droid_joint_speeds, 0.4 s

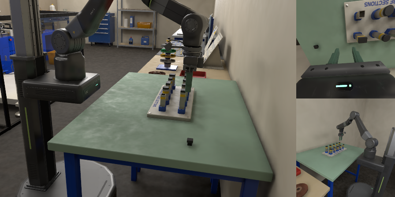R joints 15 53 60 0 67 -14, 646 -227 146, 0 0 -100, 2 100 0, 41. Torso joints 497. Base. Camera 664 -1194 431, -16 93 -33, 98 18 3

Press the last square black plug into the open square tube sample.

[0.29, 0.30, -0.47, 0.00, 0.17, -0.29, 0.62, 0.000, 0.000, 0.000, 0.000]
